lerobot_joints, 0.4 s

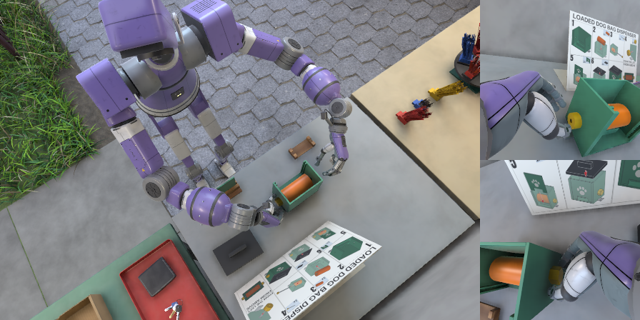R joints 71 10 -45 64 63 -72 60, 557 65 889, -43 71 -56, 78 -2 -63, 25, tips 15 19 124, 15 75 125, 6 44 71, -10 41 64. L joints 43 50 -20 78 104 -47 -5, 556 274 912, 5 -74 -67, -100 2 -9, 31, tips 15 -23 124, 24 -68 125, 6 -69 125, -10 -41 66. Torso joints 465. Base. Camera 759 -144 2037, -34 16 -93, 58 81 -7
{"right_j1.pos": 70.8, "right_j2.pos": 9.9, "right_j3.pos": -44.8, "right_j4.pos": 63.6, "right_j5.pos": 62.7, "right_j6.pos": -71.9, "right_j7.pos": 60.3, "right_grip.pos": 27, "right_thumb_x.pos": 15.1, "right_thumb_y.pos": 18.9, "right_thumb_z.pos": 124.4, "right_index_x.pos": 14.9, "right_index_y.pos": 75.1, "right_index_z.pos": 125.3, "right_middle_x.pos": 6.4, "right_middle_y.pos": 43.7, "right_middle_z.pos": 71.3, "right_ring_x.pos": -10.2, "right_ring_y.pos": 40.8, "right_ring_z.pos": 63.6, "left_j1.pos": 43.4, "left_j2.pos": 49.6, "left_j3.pos": -20.0, "left_j4.pos": 77.8, "left_j5.pos": 103.5, "left_j6.pos": -47.0, "left_j7.pos": -5.1, "left_grip.pos": 32, "left_thumb_x.pos": 14.9, "left_thumb_y.pos": -23.0, "left_thumb_z.pos": 124.4, "left_index_x.pos": 23.6, "left_index_y.pos": -68.5, "left_index_z.pos": 125.4, "left_middle_x.pos": 6.4, "left_middle_y.pos": -69.3, "left_middle_z.pos": 125.3, "left_ring_x.pos": -10.1, "left_ring_y.pos": -40.6, "left_ring_z.pos": 65.9, "t1.pos": 464.8, "forward.pos": 0.0, "left.pos": 0.0, "turn_left.pos": 0.0}

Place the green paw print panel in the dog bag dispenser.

{"right_j1.pos": 70.9, "right_j2.pos": 10.0, "right_j3.pos": -44.7, "right_j4.pos": 63.7, "right_j5.pos": 62.8, "right_j6.pos": -72.0, "right_j7.pos": 60.2, "right_grip.pos": 26, "right_thumb_x.pos": 15.2, "right_thumb_y.pos": 19.1, "right_thumb_z.pos": 124.4, "right_index_x.pos": 14.7, "right_index_y.pos": 74.9, "right_index_z.pos": 125.4, "right_middle_x.pos": 6.4, "right_middle_y.pos": 43.6, "right_middle_z.pos": 73.8, "right_ring_x.pos": -10.2, "right_ring_y.pos": 40.6, "right_ring_z.pos": 65.1, "left_j1.pos": 43.6, "left_j2.pos": 49.8, "left_j3.pos": -20.0, "left_j4.pos": 77.9, "left_j5.pos": 103.5, "left_j6.pos": -47.2, "left_j7.pos": -4.9, "left_grip.pos": 24, "left_thumb_x.pos": 15.0, "left_thumb_y.pos": -25.3, "left_thumb_z.pos": 124.4, "left_index_x.pos": 23.6, "left_index_y.pos": -66.4, "left_index_z.pos": 125.5, "left_middle_x.pos": 6.4, "left_middle_y.pos": -66.9, "left_middle_z.pos": 125.4, "left_ring_x.pos": -10.1, "left_ring_y.pos": -39.6, "left_ring_z.pos": 65.9, "t1.pos": 464.8, "forward.pos": -0.1, "left.pos": 0.0, "turn_left.pos": 0.0}
